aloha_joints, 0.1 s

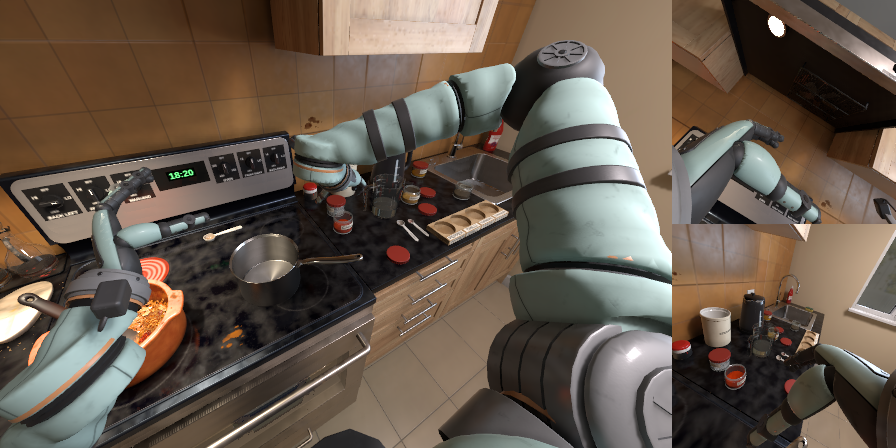R joints 120 69 -114 116 -142 109 -49, 497 -299 283, 50 0 -87, 0 -100 0, 81, tips 13 -10 103, 18 89 104, 3 90 105. L joints 35 16 -31 136 -1 -67 129, 432 2 403, 53 -85 7, -76 -51 -42, 81, tips 13 10 103, 18 -89 104, 3 -89 105. Torso joints 349. Base. Camera 85 -45 578, 67 -41 -62, -51 -86 2
[0.616, 0.277, -0.548, 2.378, -0.024, -1.169, 2.252, 1.00, 0.013, 0.010, 0.103, 0.018, -0.089, 0.104, 0.003, -0.089, 0.105, 2.098, 1.199, -1.991, 2.019, -2.483, 1.903, -0.848, 1.00, 0.013, -0.010, 0.103, 0.018, 0.089, 0.104, 0.003, 0.090, 0.105, 0.349, 0.000, 0.000, 0.000]

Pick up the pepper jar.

[0.615, 0.277, -0.548, 2.378, -0.023, -1.169, 2.252, 1.00, 0.013, 0.010, 0.103, 0.018, -0.089, 0.104, 0.003, -0.089, 0.105, 2.098, 1.199, -1.991, 2.019, -2.483, 1.904, -0.848, 1.00, 0.013, -0.010, 0.103, 0.018, 0.089, 0.104, 0.003, 0.090, 0.105, 0.349, -0.003, -0.065, -0.003]
